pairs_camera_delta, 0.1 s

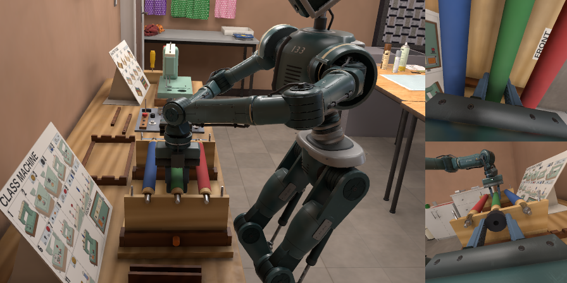R -120 -12 1402, 9 37 -92, -100 -2 -10, 41. L -93 120 1115, -5 93 37, 100 2 10, 31. Base. Camera 651, 5 -93 -37

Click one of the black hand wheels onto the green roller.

R: position x=+2 y=+2 z=-6 rotation rx=-0.1 ry=-0.1 rz=+0.0 grip=-10 | L: position x=+0 y=+0 z=+0 rotation rx=+0.0 ry=-0.1 rz=+0.0 grip=-31
